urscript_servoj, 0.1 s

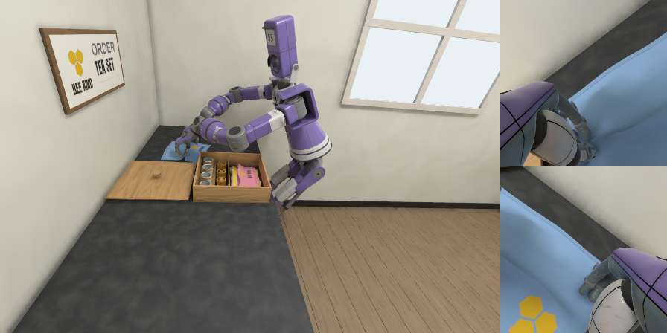R joints 101 37 -95 90 39 -59 71, 611 -131 16, 1 -1 -100, 100 -1 1, 54, tips 15 12 124, 21 81 125, 4 81 125, -13 82 122. L joints 91 24 -76 82 33 -68 62, 626 53 23, 0 0 -100, -100 1 0, 2, tips 16 -42 124, 21 -65 125, 4 -52 125, -13 -53 122. Torso joints 407. Base. Camera 397 1269 648, -12 -86 -49, -99 8 10
servoj([1.7692, 0.6372, -1.6574, 1.5704, 0.6845, -1.0268, 1.2415]) # right
rq_move(111) # right
set_thumb([0.015, 0.012, 0.124]) # right
set_index([0.021, 0.081, 0.125]) # right
set_middle([0.004, 0.081, 0.125]) # right
set_ring([-0.013, 0.082, 0.122]) # right
servoj([1.5825, 0.4117, -1.3300, 1.4287, 0.5780, -1.1946, 1.0769]) # left
rq_move(251) # left
set_thumb([0.016, -0.042, 0.124]) # left
set_index([0.021, -0.065, 0.125]) # left
set_middle([0.004, -0.052, 0.125]) # left
set_ring([-0.013, -0.053, 0.122]) # left
set_torso([0.407])
set_base([0.000, 0.000, 0.0000])

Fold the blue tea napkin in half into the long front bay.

servoj([1.7613, 0.6334, -1.6581, 1.5615, 0.6781, -1.0201, 1.2429]) # right
rq_move(112) # right
servoj([1.5826, 0.4108, -1.3300, 1.4267, 0.5785, -1.1939, 1.0760]) # left
set_thumb([0.015, -0.042, 0.124]) # left
set_index([0.021, -0.064, 0.125]) # left
set_middle([0.004, -0.051, 0.125]) # left
set_ring([-0.013, -0.054, 0.122]) # left
